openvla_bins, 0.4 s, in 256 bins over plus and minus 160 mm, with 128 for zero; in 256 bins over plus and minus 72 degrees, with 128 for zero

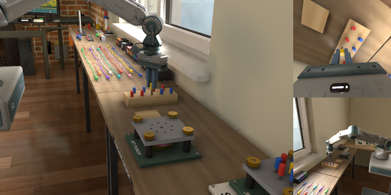R 19 -49 1123, -1 93 36, -74 -25 62, 15. Base. Camera 428, 2 -94 -35

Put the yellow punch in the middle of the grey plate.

129 112 111 128 128 128 1 128 128 128
